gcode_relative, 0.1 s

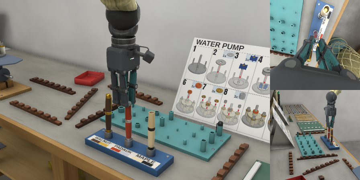R 700 -240 173, 0 0 -100, -98 -17 0, 18. Base. Camera 185 -852 509, 63 69 -37, 74 -67 0

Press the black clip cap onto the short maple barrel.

G91 G1 X0.7 Y-0.1 Z6.9 A-0.2 B-0.2 C0.0 S18.2
